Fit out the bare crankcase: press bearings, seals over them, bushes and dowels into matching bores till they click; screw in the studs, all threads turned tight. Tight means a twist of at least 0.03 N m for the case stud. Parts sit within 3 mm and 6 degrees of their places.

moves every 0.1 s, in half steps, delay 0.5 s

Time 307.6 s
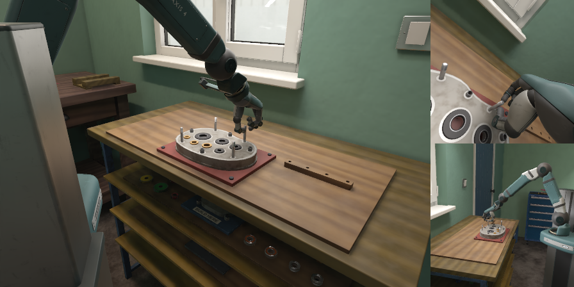C524 R529576440500600500580500559006t517532606i518562608m507544573e451470377

R476498491
R472500484
R470500480
R474500479t503498501
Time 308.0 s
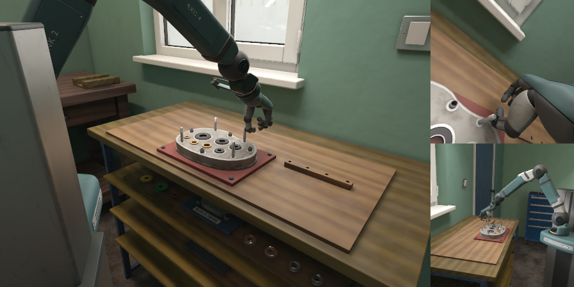C524 R536577444499600500581501559006t517532606i518562608m507544574e456473381

R497498486
R527498497499502498500t505498501
R539500515500502500500
R534502525
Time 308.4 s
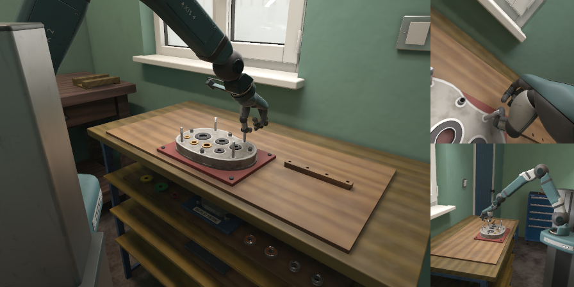C524 R532576442500600500580500559004t515534606i518562608m507544574e454472380

R511500520500498500500t499501499
R490500508
R479500494t499501499
R473500484t501500500
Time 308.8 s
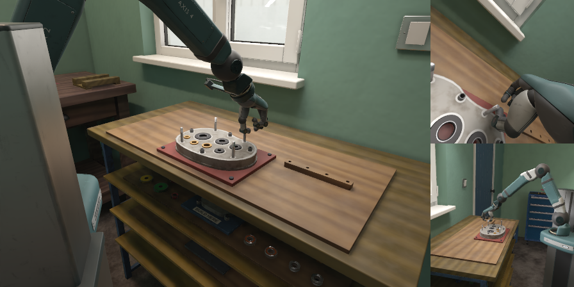C524 R533576441500600500581500559006t519531607i518562608m507544574e453471379

R469500477
R473500475t503498501
R497498484
R527498497500502500500t505497501
